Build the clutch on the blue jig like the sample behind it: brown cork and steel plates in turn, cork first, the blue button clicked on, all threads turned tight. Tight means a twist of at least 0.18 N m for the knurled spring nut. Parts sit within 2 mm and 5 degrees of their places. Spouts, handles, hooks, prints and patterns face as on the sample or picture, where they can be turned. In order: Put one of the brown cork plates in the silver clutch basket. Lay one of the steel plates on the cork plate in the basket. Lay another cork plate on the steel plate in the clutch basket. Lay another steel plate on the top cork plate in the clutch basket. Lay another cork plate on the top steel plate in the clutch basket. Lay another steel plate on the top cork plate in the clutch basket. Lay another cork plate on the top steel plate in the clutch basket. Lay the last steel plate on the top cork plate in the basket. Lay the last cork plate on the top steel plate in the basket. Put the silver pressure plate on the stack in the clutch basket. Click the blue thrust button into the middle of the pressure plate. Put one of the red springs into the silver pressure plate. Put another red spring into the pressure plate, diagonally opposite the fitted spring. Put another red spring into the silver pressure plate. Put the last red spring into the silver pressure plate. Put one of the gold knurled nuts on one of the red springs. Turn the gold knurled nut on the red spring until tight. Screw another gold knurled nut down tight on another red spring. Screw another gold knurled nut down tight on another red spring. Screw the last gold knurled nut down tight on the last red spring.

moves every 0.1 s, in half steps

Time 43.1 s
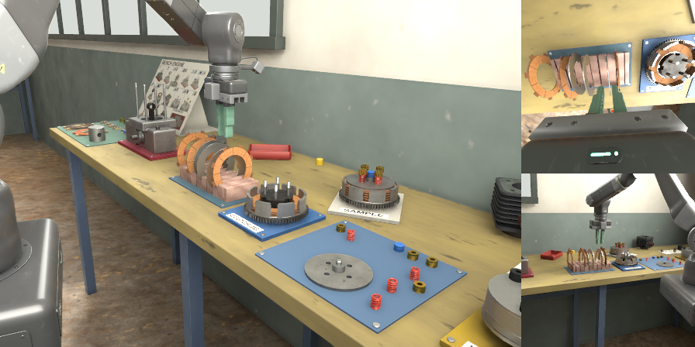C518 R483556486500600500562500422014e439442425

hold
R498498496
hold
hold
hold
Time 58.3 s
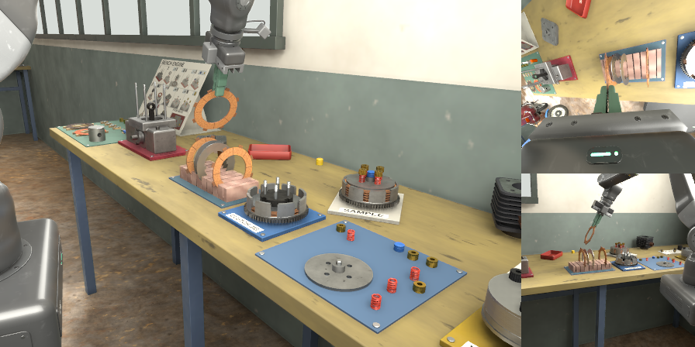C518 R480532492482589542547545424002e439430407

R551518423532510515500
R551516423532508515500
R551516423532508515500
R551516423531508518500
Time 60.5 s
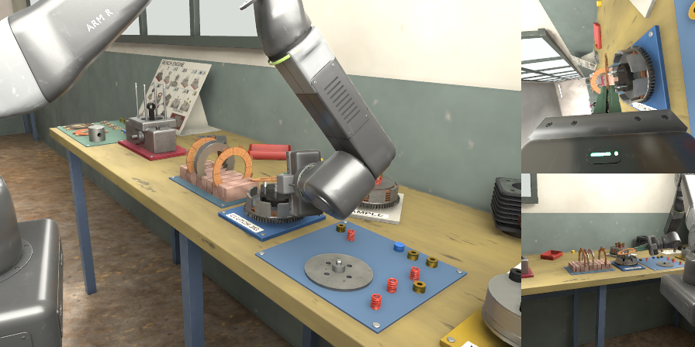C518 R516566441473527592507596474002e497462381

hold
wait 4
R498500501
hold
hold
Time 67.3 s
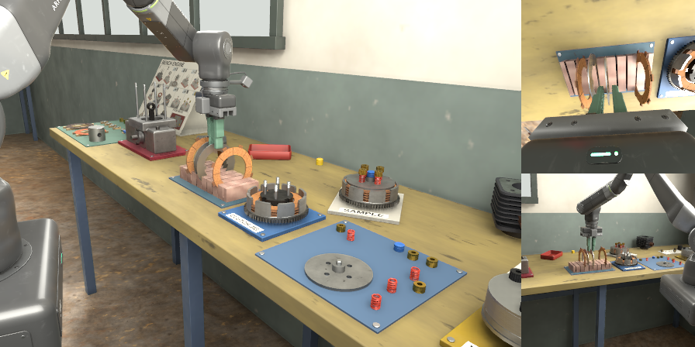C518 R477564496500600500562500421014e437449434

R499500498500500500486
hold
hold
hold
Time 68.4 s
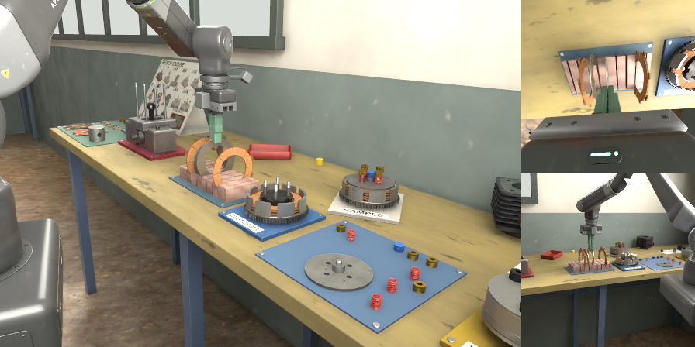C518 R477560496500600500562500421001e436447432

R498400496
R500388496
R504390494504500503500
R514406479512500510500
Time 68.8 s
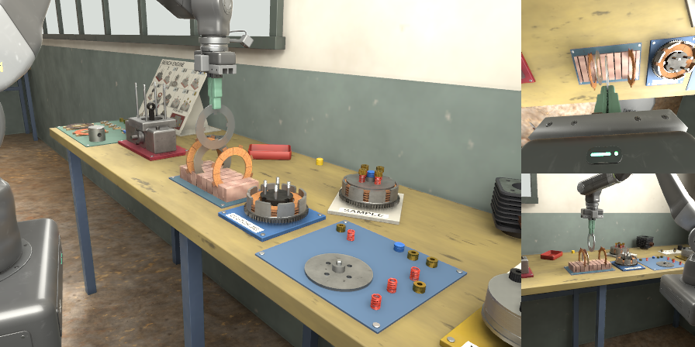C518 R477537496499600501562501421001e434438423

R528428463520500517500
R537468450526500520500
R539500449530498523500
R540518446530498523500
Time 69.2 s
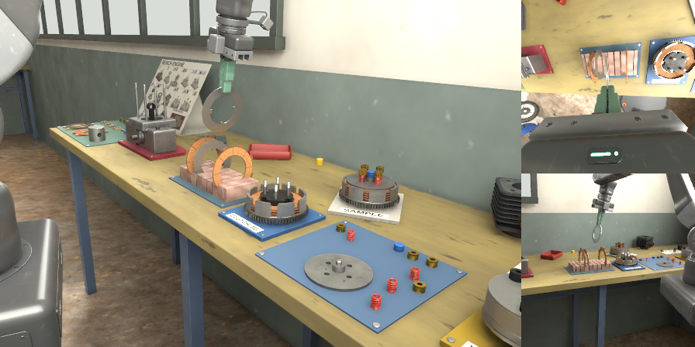C518 R484529487485597519560524424001e439432411

R540524446530500523500
R540524446531500525500
R542522445529500526500
R541520443528500524500
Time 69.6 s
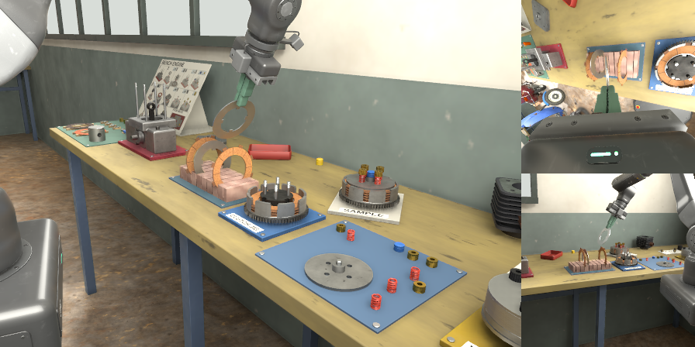C518 R493535476467586539553551433001e451433404

R541520443530498523500
R541520443530498523500
R542522445531500525500
R542520445531500525500
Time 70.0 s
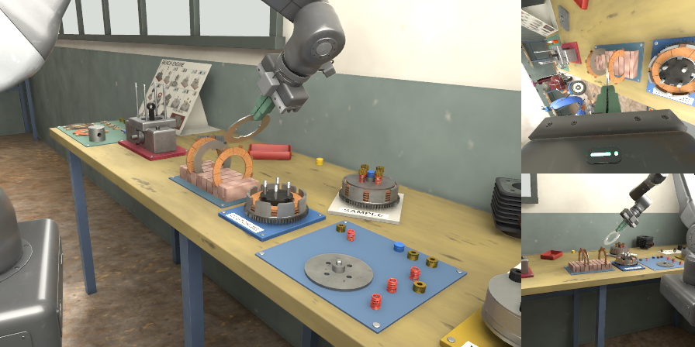C518 R502540464453568556542573447001e466438399

R541520443530500523500
R541520443530500523500
R544520444530498523500
R544530444528498524500
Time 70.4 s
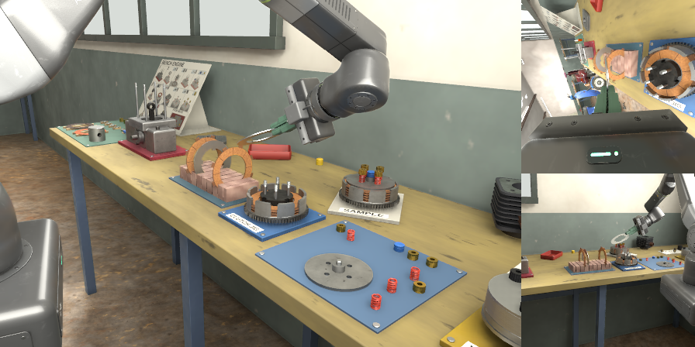C518 R512544452442544569528590465001e483450392

R540546446528500524500
R528570459522500518500
R518586473514500511500
R506576490
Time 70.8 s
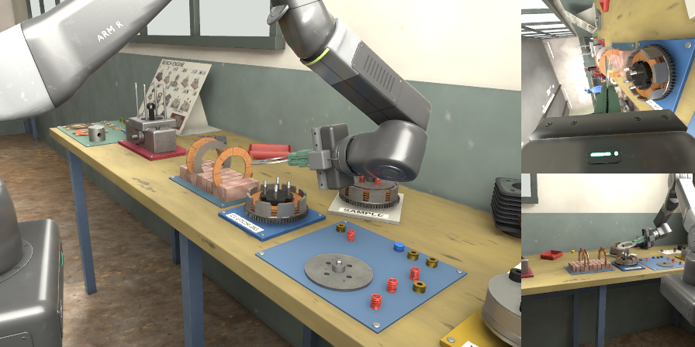C518 R519556444438526574516597480001e499469389

R501554497501500502500
R497526499
hold
hold
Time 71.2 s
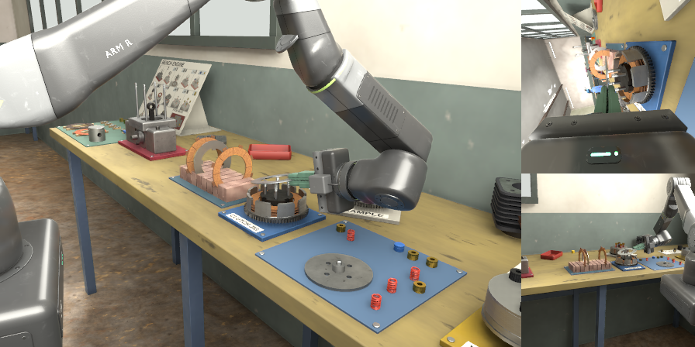C518 R520566443437524574515597481001e503475389

R498498501
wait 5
R496498502
hold
hold
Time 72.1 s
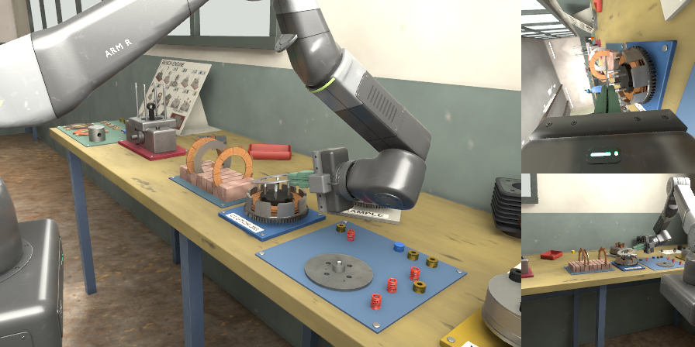C518 R519566444437524574515597481001e502475389

hold
R497514499
R497528499
R498532501503500501500
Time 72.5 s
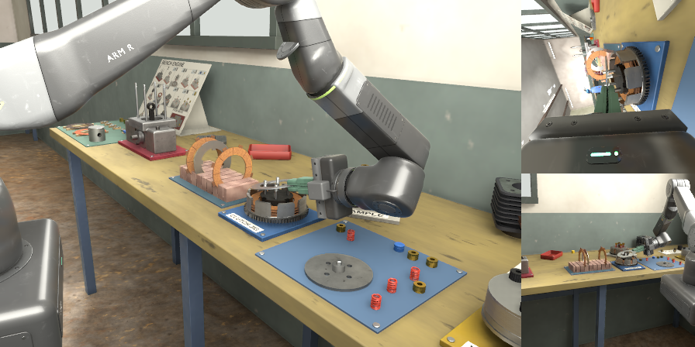C518 R519570443437524574514597481001e503477390

R498526501
R497516499
R497508499499502498510
R497502499499502498507
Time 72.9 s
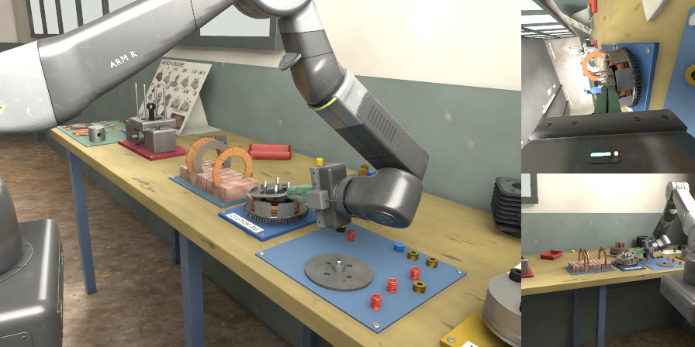C518 R519574444438524575515597481001e505480390

R500498500500500500500
R500498500
hold
hold
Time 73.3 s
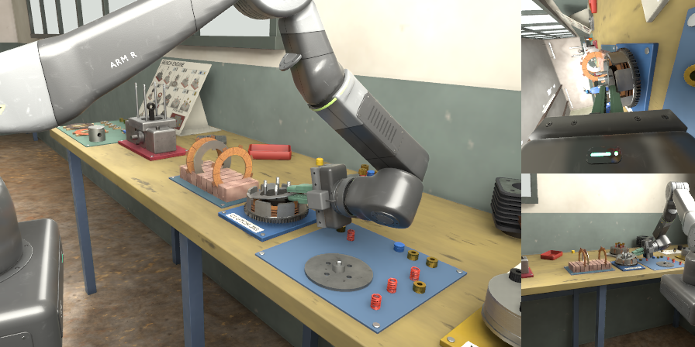C518 R519574444438524575515597481007e505480390

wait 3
R507494487
R516488478
R518476478
R511464486496500497507
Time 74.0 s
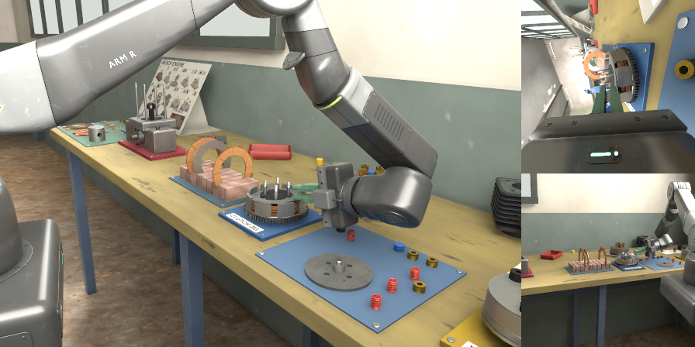C518 R522572441438524574514597481007e505479388

R492456506488500490500
R472460530478500482500
R462472544473500478500
R461484547470500477500
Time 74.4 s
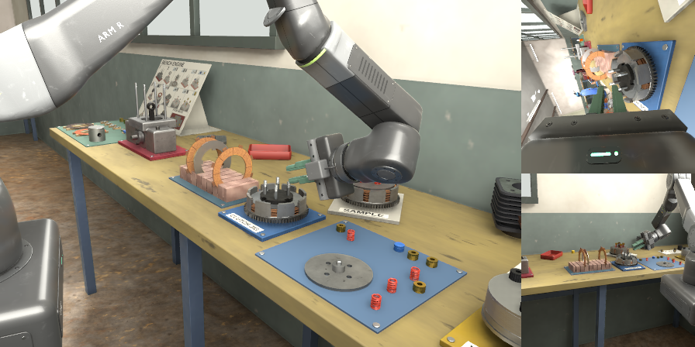C518 R518563445441540570525591468014e496465391

R463488546469500475500
R462488544469500475500
R462488544469500475500
R462488544469502475500
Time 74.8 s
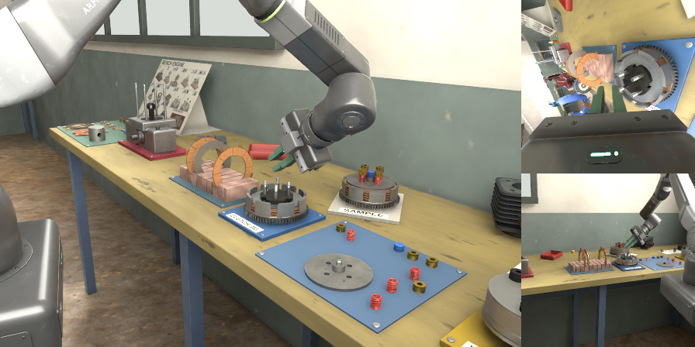C518 R510561455451565558541576449014e481451400

R464488543469502475500
R464486543469500475500
R464486543469500475500
R464486540469500475500
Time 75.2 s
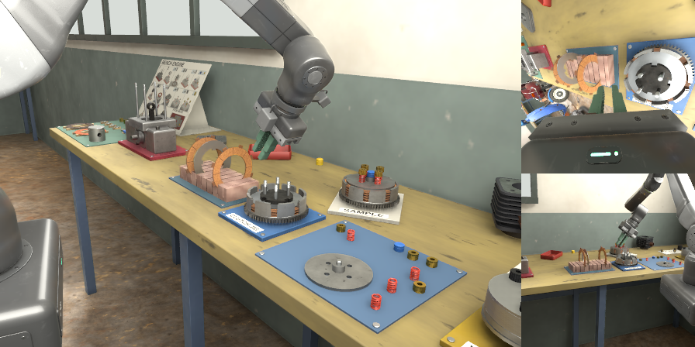C518 R503559463464582544551557436014e465442407

R464484540469500475500
R465484542469500475500
R464484540469500475500
R466482540472502476500
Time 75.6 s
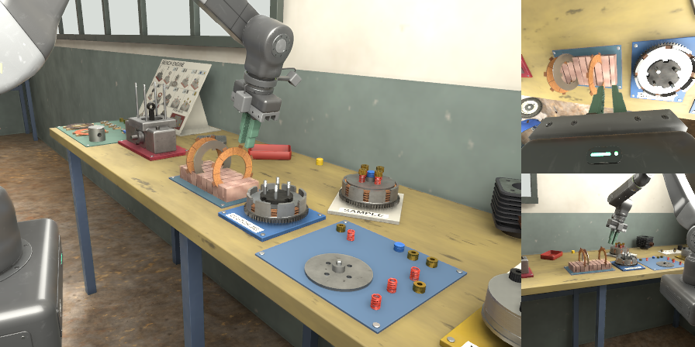C518 R495556474483596520560527425014e451439415

R466482540472502476500
R467488537472500476500
R477508525480500483500
R488526511489500492500
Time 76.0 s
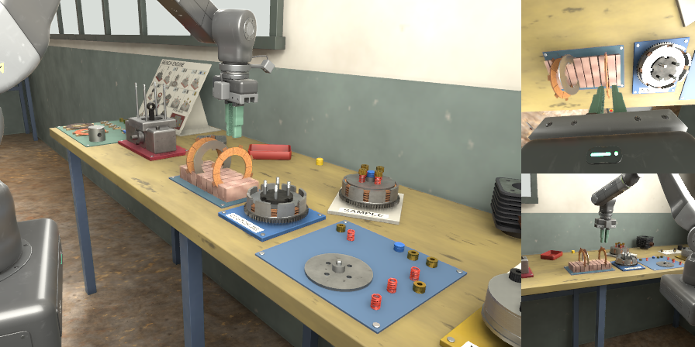C518 R488554482499600502562502422014e442440422

R496522500
hold
hold
hold
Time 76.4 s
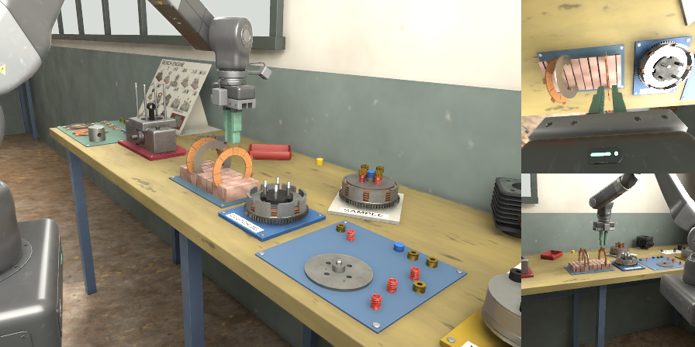C518 R488557482500600500562500422014e442442424

hold
hold
R499498498
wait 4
R500498496
hold
hold
hold
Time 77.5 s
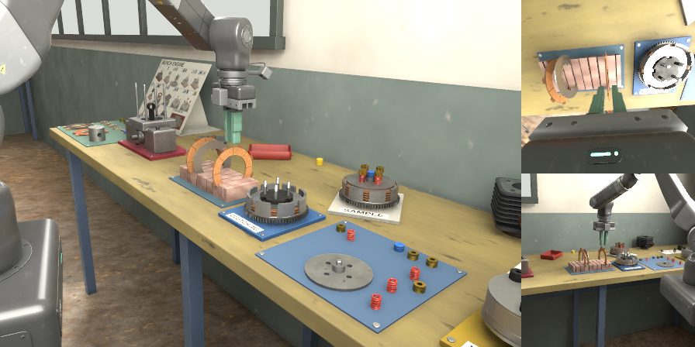C518 R488557482500600500562500422014e442442424

R499510498
R499522498
R499528498
R498524496
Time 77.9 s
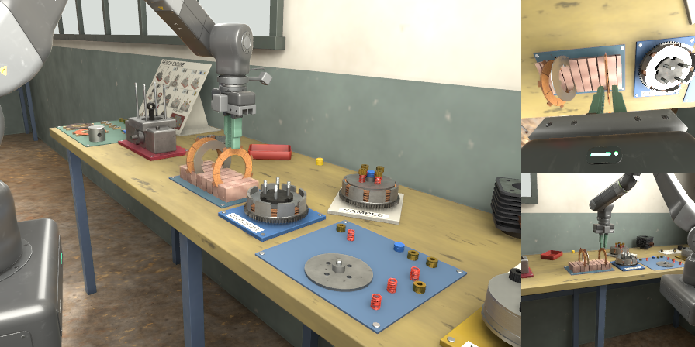C518 R488561482500600500562500422014e443444426

R498514496
R498506496
hold
hold
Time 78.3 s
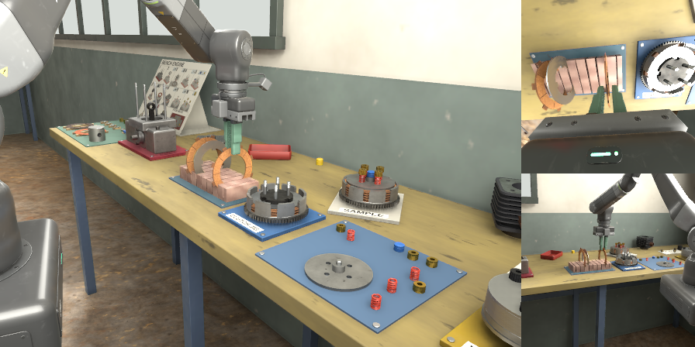C518 R488564482500600500562500422014e443445427

R499498498500500500486
hold
hold
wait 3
R501490497
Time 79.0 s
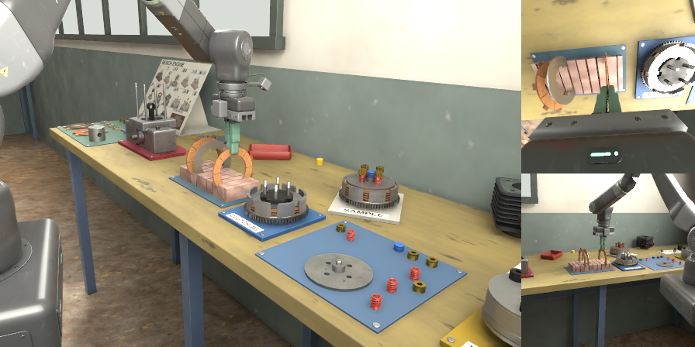C518 R488564482500600500562500422002e443445427

R499484498
R499482498
hold
hold
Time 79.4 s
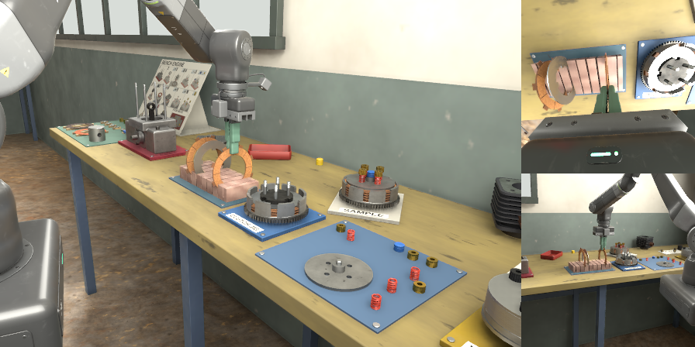C518 R488564482500600500562500422002e443445427

R491488491
R484494486
R479496481
R476496479496500502500
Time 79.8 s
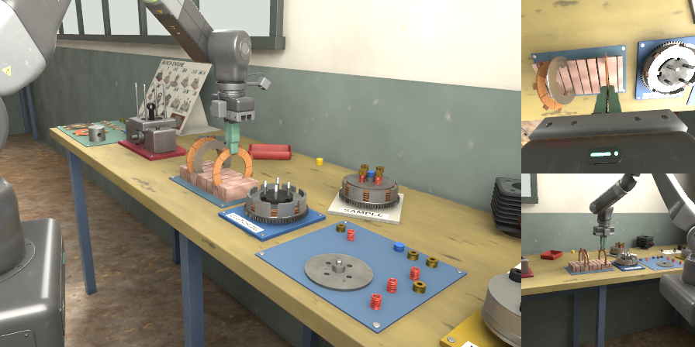C518 R488564482501600501562500422002e442443426

R475496477
R475496477496500504500
R475496477496500504500
R475496477496500504500
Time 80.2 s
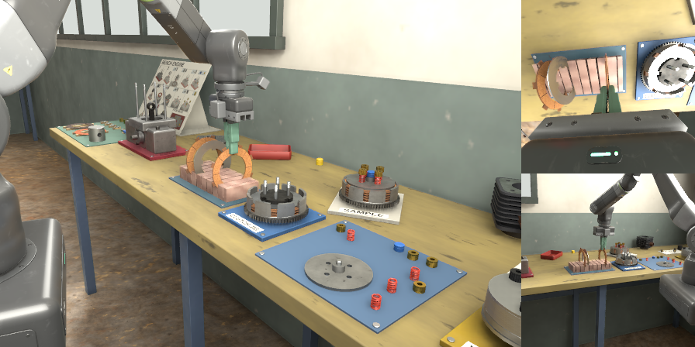C518 R487564482502600502562500422002e442443425

R475496477496500504500
hold
hold
R473496478494500505500
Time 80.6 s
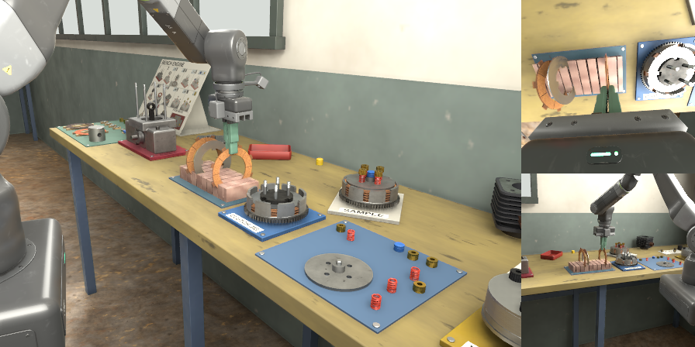C518 R487564482503600503562500422002e441442425

R473496478496500504500
R472496476
hold
hold
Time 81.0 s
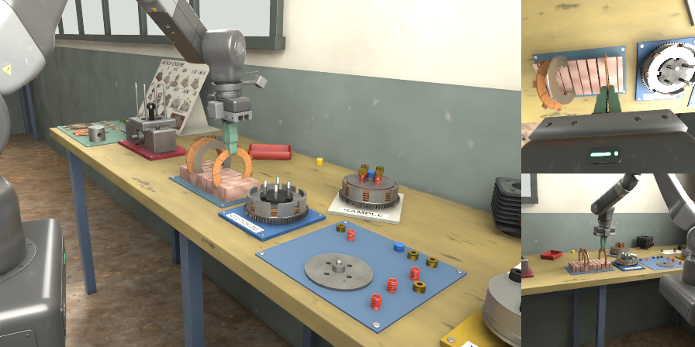C518 R487564482505600504562500422002e440442424

hold
R472496476495500507500
hold
R472496476494500505500
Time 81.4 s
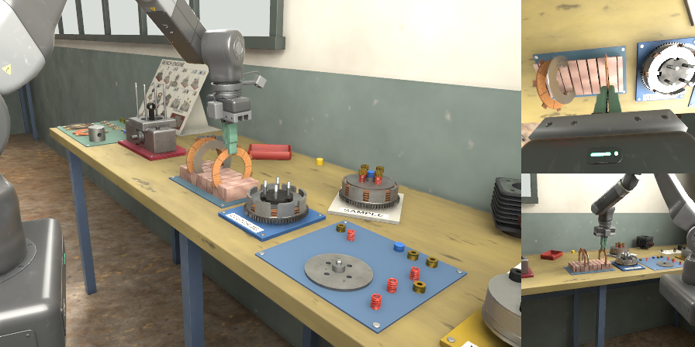C518 R487564481505600505562501422002e440441424

hold
hold
hold
hold
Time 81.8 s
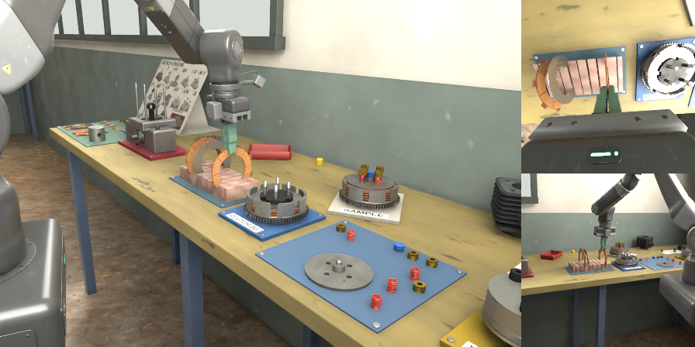C518 R487564481506600505562500422002e440441424

R475496477495500507500
hold
hold
R473496478
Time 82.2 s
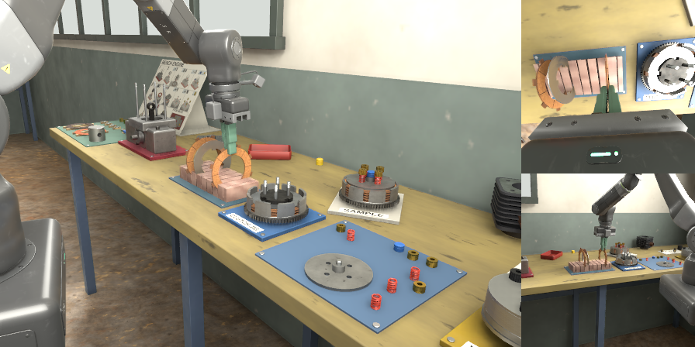C518 R487564481507600506562500422002e440441424

R473496478494500505500
hold
hold
R473498478495500507500
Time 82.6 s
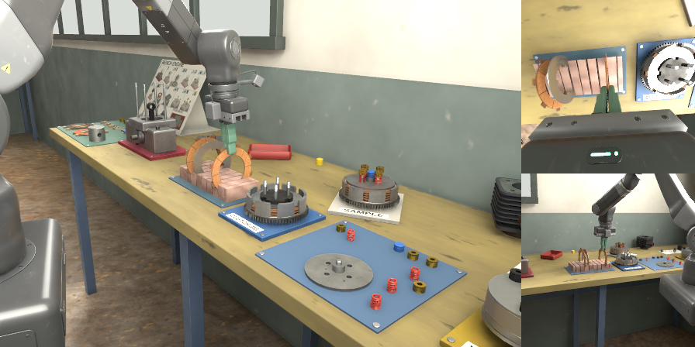C518 R486563481508600506562500422002e439441424

hold
R473498478495500507500
R472498476
R472498476494500505500
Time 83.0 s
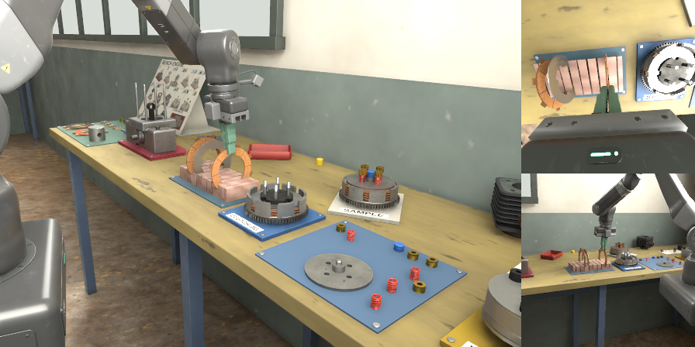C518 R486563481508599507562500422002e439440423

hold
R472498476495500507500
R472498476495500507500
hold
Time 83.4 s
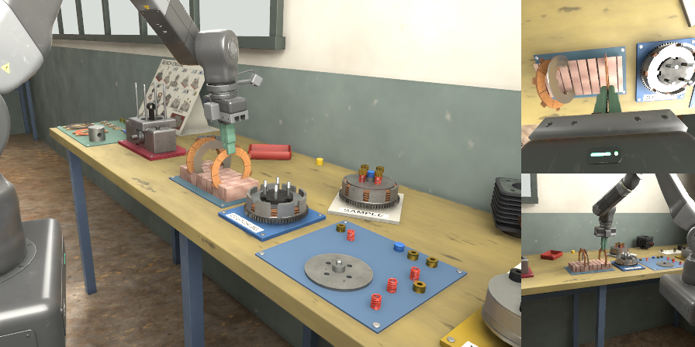C518 R486563481509599507562500422002e439440423

R472498476495500507500
hold
R472498476495500507500
hold
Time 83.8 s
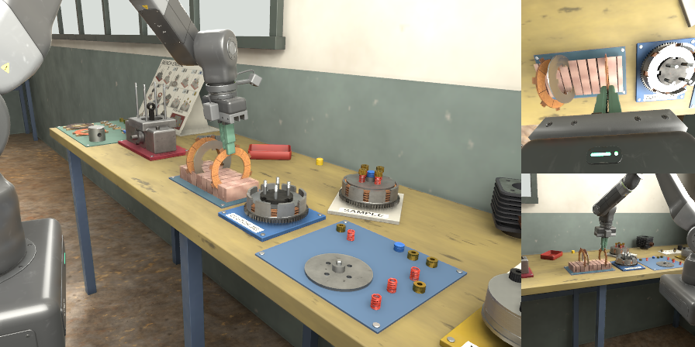C518 R486563481510599508562500422002e438440423

R472498476495500507500
hold
hold
hold
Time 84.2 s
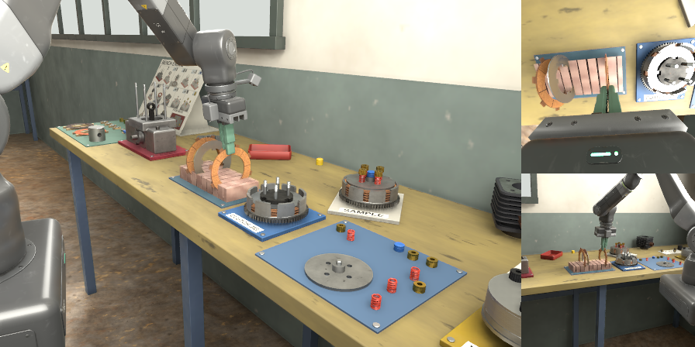C518 R486563481510599508562500422002e438439423

hold
hold
hold
hold
hold
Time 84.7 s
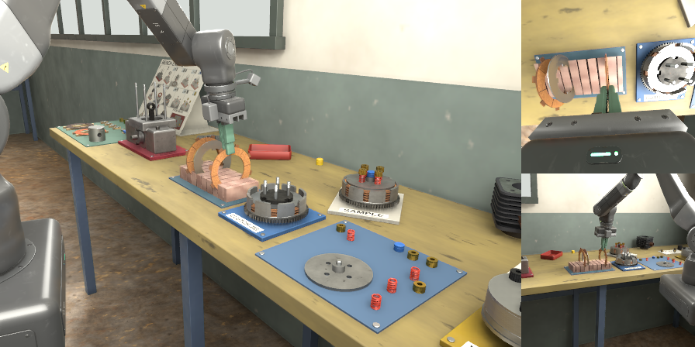C518 R486563480511599509562500422002e438439423

R473498478493500508500
hold
hold
R473498478493500508500
